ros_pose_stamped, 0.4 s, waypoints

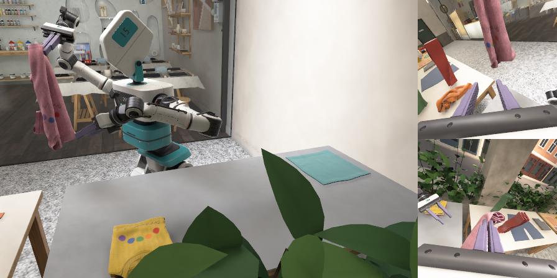R 462 -50 1376, 71 52 -47, 67 -71 22, 4. L 468 225 1085, 42 -77 -48, -91 -35 -22, 49. Base. Camera 865 1246 1478, -68 -63 -38, -68 73 0
right_pose: {position: {x: 0.4615, y: -0.0498, z: 1.3757}, orientation: {x: -0.775, y: -0.368, z: -0.504, w: 0.096}}
right_gripper: {position: 0.0040}
left_pose: {position: {x: 0.4676, y: 0.2253, z: 1.0848}, orientation: {x: 0.678, y: -0.531, z: 0.466, w: 0.203}}
left_gripper: {position: 0.0492}
base: {forward: 0.0000, left: 0.0000, turn_left: 0.000}

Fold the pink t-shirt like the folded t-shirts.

right_pose: {position: {x: 0.4618, y: -0.0497, z: 1.3757}, orientation: {x: -0.776, y: -0.367, z: -0.504, w: 0.096}}
right_gripper: {position: 0.0000}
left_pose: {position: {x: 0.4678, y: 0.2254, z: 1.0848}, orientation: {x: 0.678, y: -0.530, z: 0.467, w: 0.202}}
base: {forward: -0.0237, left: 0.0017, turn_left: -0.194}
